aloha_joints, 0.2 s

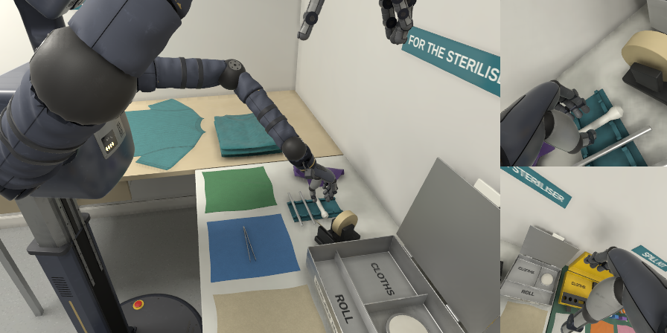R joints 127 26 -78 59 -96 101 -148, 596 -188 1513, 0 0 -100, 100 0 0, 96, tips 15 -12 123, 21 106 124, 4 106 125, -13 107 122, -28 104 102. L joints 83 28 -120 72 49 -45 87, 670 209 903, -1 0 -100, -97 -22 1, 28, tips 15 -25 124, 21 -68 125, 4 -68 126, -13 -69 121, -27 -70 110. Torso joints 813. Base. Camera 496 -663 1611, -6 83 -56, 100 6 -1
[1.449, 0.496, -2.088, 1.258, 0.858, -0.779, 1.511, 0.29, 0.015, -0.025, 0.124, 0.021, -0.068, 0.125, 0.004, -0.068, 0.126, -0.013, -0.069, 0.121, -0.027, -0.070, 0.110, 2.225, 0.448, -1.361, 1.023, -1.676, 1.757, -2.575, 1.00, 0.015, -0.012, 0.123, 0.021, 0.106, 0.124, 0.004, 0.106, 0.125, -0.013, 0.107, 0.122, -0.028, 0.104, 0.102, 0.813, 0.000, 0.000, 0.000]

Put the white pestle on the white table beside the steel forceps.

[1.398, 0.474, -2.084, 1.210, 0.815, -0.754, 1.537, 0.30, 0.015, -0.025, 0.124, 0.021, -0.068, 0.125, 0.004, -0.068, 0.125, -0.013, -0.069, 0.121, -0.027, -0.071, 0.110, 2.222, 0.452, -1.361, 1.031, -1.676, 1.755, -2.571, 1.00, 0.015, -0.012, 0.123, 0.021, 0.106, 0.124, 0.004, 0.106, 0.125, -0.013, 0.107, 0.122, -0.028, 0.104, 0.102, 0.814, 0.000, 0.000, 0.000]
